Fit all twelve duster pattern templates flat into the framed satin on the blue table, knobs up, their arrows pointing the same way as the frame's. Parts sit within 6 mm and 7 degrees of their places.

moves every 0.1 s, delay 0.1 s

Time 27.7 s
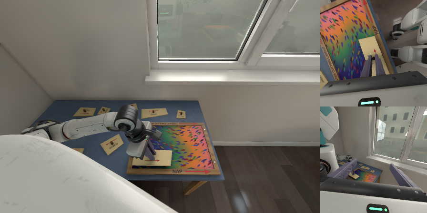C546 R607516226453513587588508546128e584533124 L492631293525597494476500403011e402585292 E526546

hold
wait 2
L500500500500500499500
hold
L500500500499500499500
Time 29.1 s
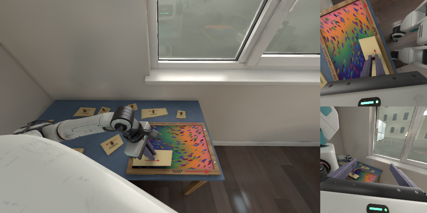C546 R607516226453513587588508546128e584533124 L492631293529595493477500403011e399583290 E526546

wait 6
L500505500
L499511499
L499513499
L500512500
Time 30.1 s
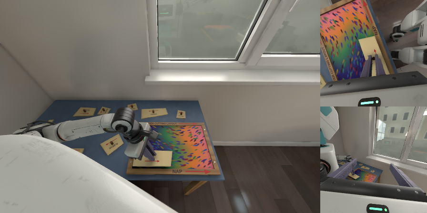C546 R607516226453513587588508546128e584533124 L492634293529595493477500403011e399583289 E526546

L500511500
L500509500
L498506498
L497503497
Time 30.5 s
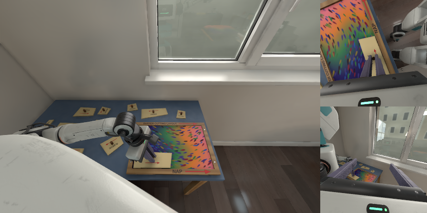C546 R607516226453513587588508546128e584533124 L492639293529595493477500403011e398584287 E526546

hold
L499501499499500501520
hold
L500501499500500500500
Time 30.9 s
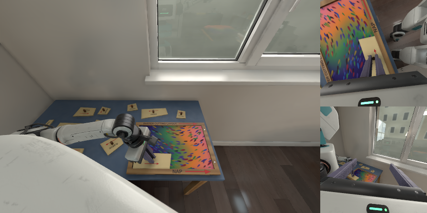C546 R607516226453513587588508546128e584533124 L491639292529595493477500403011e397584287 E526546

hold
L500500500
hold
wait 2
L499490500
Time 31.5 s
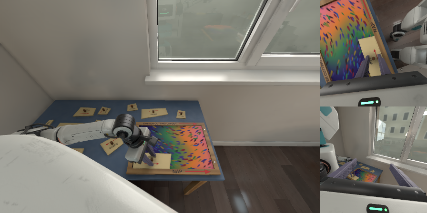C546 R607516226453513587588508546128e584533124 L491639292529595493477500403031e397584287 E526546

L498480502
L493474507500496500500
L485472512500492500500e487484502
L475479520500488500500
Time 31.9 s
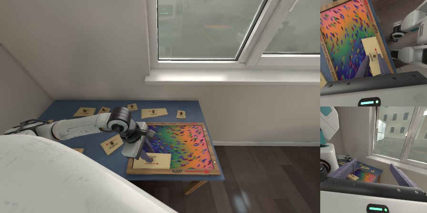C546 R607516226453513587588508546128e584533124 L487629295530595495483500401031e394579289 E526546

L465489527499484500500
L459495531499482499500
L456498531500482499500
L460498527501485500500
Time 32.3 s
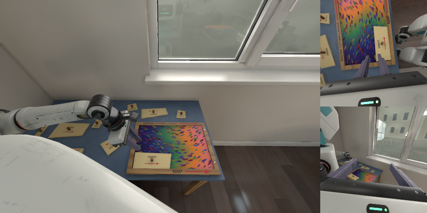C546 R607516226453513587588508546128e584533124 L470625307531595502509499400031e378553284 E526546

L465498523501487500500e495409503
L465499522500486500500e504419501
L458498526500484500500
L452499526500483500500
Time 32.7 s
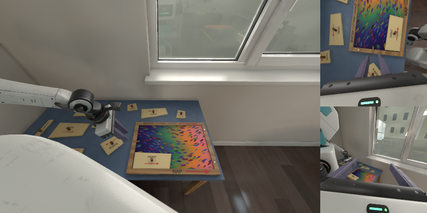C546 R607516226453513587588508546128e584533124 L453625318529595509530499405031e378518284 E526546

L449499525501481499500
L448499523501481499500
L447499521501482500500
L447500518500482500500
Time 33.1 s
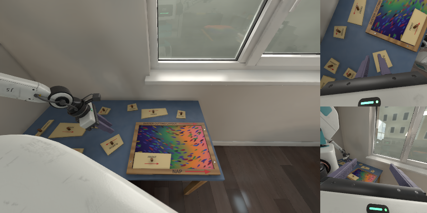C546 R607516226453513587588508546128e584533124 L430625328527595518556500417031e380505278 E526546

L446501515500482500500
L446502513500481501500
L445502511500481501500
L444502509501482500500
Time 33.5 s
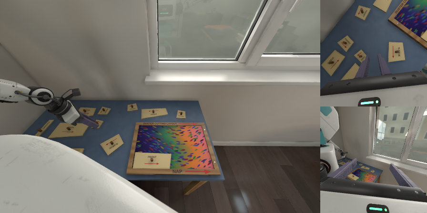C546 R607516226453513587588508546128e584533124 L406625334521595525577500437031e377504271 E526546

L444503506501482500500
L444504504500481501500
L444505503500481501500
L447507502500483500500
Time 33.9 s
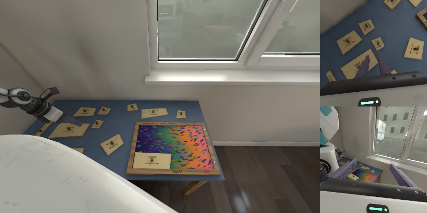C546 R607516226453513587588508546128e584533124 L381627336513594530592500461031e374507265 E526546

L456511501500485500500
L467513501501488501500
L480512502501493501500
L490509502
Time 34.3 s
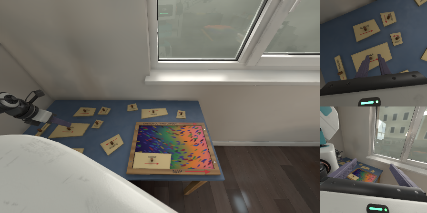C546 R607516226453513587588508546128e584533124 L366632336508594533597500478031e372512265 E526546

L496506501
L497503500
hold
hold
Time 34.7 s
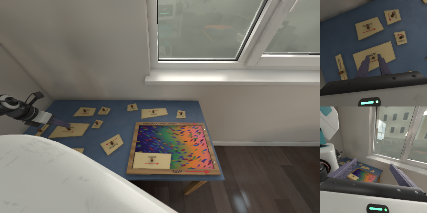C546 R607516226453513587588508546128e584533124 L365634337508594533598500478031e372514266 E526546

hold
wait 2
L500509501
L500517501
L500519501
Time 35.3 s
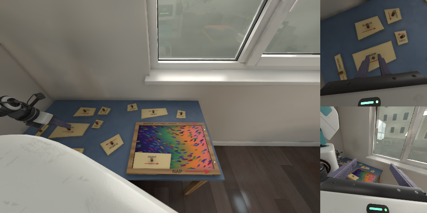C546 R607516226453513587588508546128e584533124 L365637337508594533597500478031e371517268 E526546

L500516500
L500509500
hold
hold
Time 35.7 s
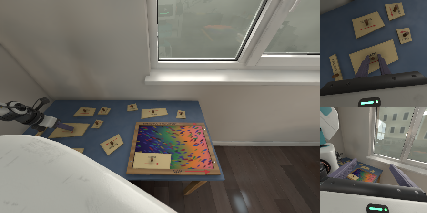C546 R607516226453513587588508546128e584533124 L365642337508594533597500478031e371520269 E526546

L500499500500500500468
hold
L500500500
hold
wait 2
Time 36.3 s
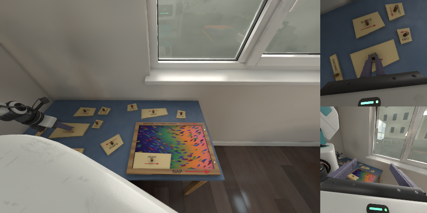C546 R607516226453513587588508546128e584533124 L365642337508594533597500478012e371520269 E526546

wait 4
L500491500
L501481500
L506472499
L514468497
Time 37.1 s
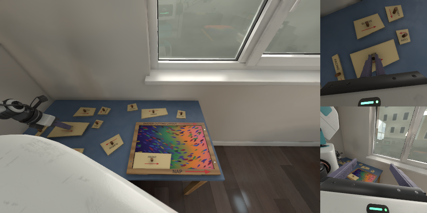C546 R607516226453514587588508546128e584533124 L365636337507594533598500478012e372514267 E526546

L524474494
L535484492
L544492490500499500500
L549496489
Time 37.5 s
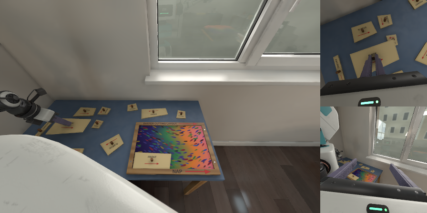C546 R607516226453513587588508546128e584533124 L378626334507594533598501478012e379500269 E526546

L551498490
L551498491
L552499491
L553500492
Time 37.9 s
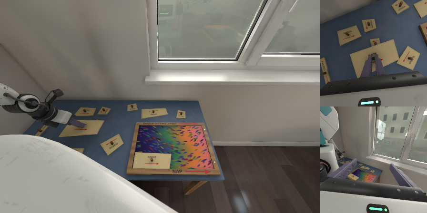C546 R607516226453514587588508546128e584533124 L400625330506594533598501479012e398489288 E526546

L553500493
L553500494500500499500e545496526
L551500496e534499517
L549501498e519502510
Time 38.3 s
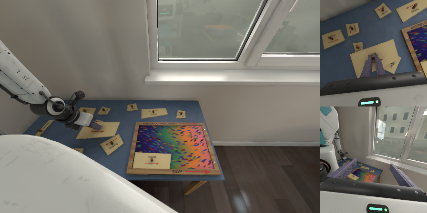C546 R607516226453514587588508546128e584533124 L424625327506594533598501479012e420487302 E526546

L549501499e508505508
L551501500500499499500e505507509
L552501501e506511511
L553502502e507514513
